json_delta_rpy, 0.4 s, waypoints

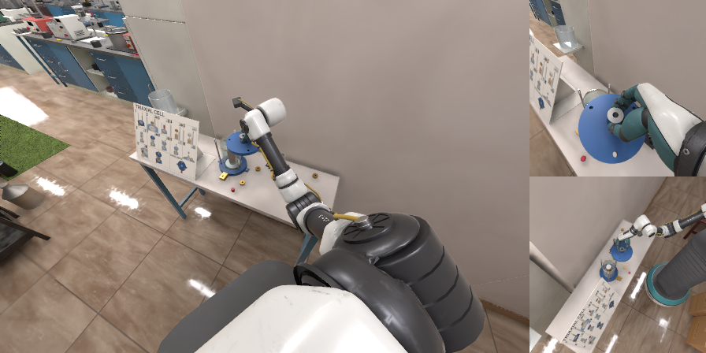R 586 -322 262, 27 38 -89, 81 -59 -1, 24, tips 15 27 124, 24 66 125, 5 66 126, -10 43 56, -22 41 51. Base. Head -35 50. Camera 59 -49 714, 52 -37 -77, -58 -81 0

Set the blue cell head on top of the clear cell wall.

{"arm": {"position": {"x": 108.2, "y": 19.6, "z": -7.1}, "rotation": {"roll": -0.4, "pitch": -0.2, "yaw": 12.3}, "grip": 0.10, "thumb": {"thumb_x": 5.0, "thumb_y": 37.8, "thumb_z": -16.1}, "index": {"index_x": -2.7, "index_y": -19.9, "index_z": -7.0}, "middle": {"middle_x": -0.1, "middle_y": -18.7, "middle_z": -8.2}, "ring": {"ring_x": -0.2, "ring_y": 0.3, "ring_z": -0.2}, "little": {"little_x": 0.4, "little_y": 0.0, "little_z": 0.0}}}
